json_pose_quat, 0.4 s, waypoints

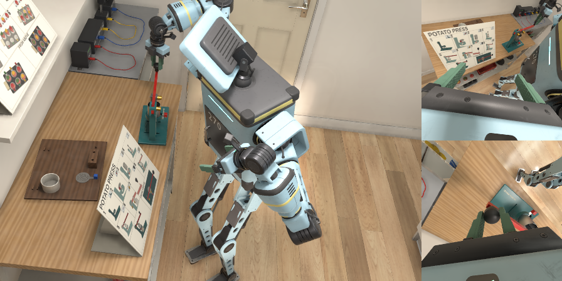R 107 -531 242, 0 0 -100, -33 94 0, 33. L 308 254 444, 16 -76 -63, -97 -25 5, 110. Base. Camera 974 1062 1533, -44 -57 -70, -84 54 10
{"right": {"position": [0.107, -0.531, 0.242], "rotation": [0.001, 0.167, -0.986, 0.002], "gripper": 0.033}, "left": {"position": [0.308, 0.254, 0.444], "rotation": [0.283, 0.720, -0.543, 0.328], "gripper": 0.110}, "base": [0.000, 0.000, 0.000]}

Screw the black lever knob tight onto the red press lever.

{"right": {"rotation": [0.001, 0.162, -0.987, 0.002], "gripper": 0.044}}
